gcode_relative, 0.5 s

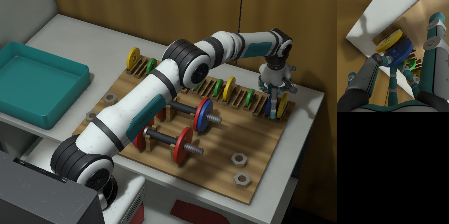R 781 -261 120, 21 0 -98, 0 100 0, 8, tips 0 -11 145, 105 -34 136, 6 11 146, -6 11 146, -106 -34 136. Base. Camera -482 -537 1354, 60 33 -73, 45 -89 -3

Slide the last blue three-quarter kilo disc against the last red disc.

G91 G1 X-26.0 Y7.7 Z33.3 A0.0 B0.0 C0.0 S10.2
M100 (index) -5.4 1.6 2.9
M100 (little) 2.7 0.9 2.3
